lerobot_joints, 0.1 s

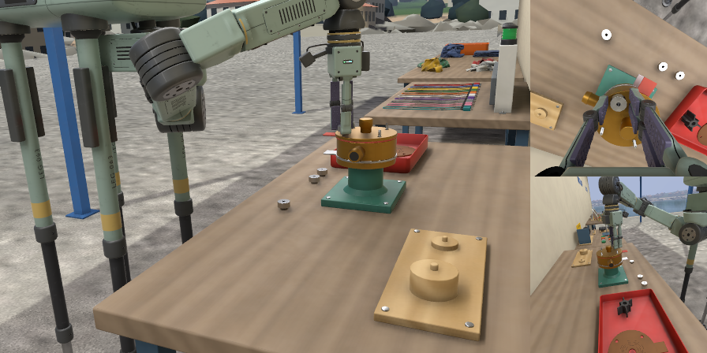R joints 63 107 -65 112 -64 105 -150, 627 -22 165, 0 0 -100, -44 90 0, 34. Torso joints 581. Base. Camera 900 -967 350, -41 86 -29, 91 42 -5
{"j1.pos": 63.2, "j2.pos": 107.5, "j3.pos": -65.3, "j4.pos": 111.5, "j5.pos": -63.8, "j6.pos": 105.1, "j7.pos": -150.5, "grip.pos": 28, "t1.pos": 581.2, "forward.pos": 0.0, "left.pos": 0.0, "turn_left.pos": 0.0}

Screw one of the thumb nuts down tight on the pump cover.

{"j1.pos": 64.3, "j2.pos": 109.7, "j3.pos": -66.7, "j4.pos": 111.8, "j5.pos": -62.7, "j6.pos": 102.9, "j7.pos": -139.2, "grip.pos": 16, "t1.pos": 582.3, "forward.pos": 0.2, "left.pos": 0.0, "turn_left.pos": 0.0}
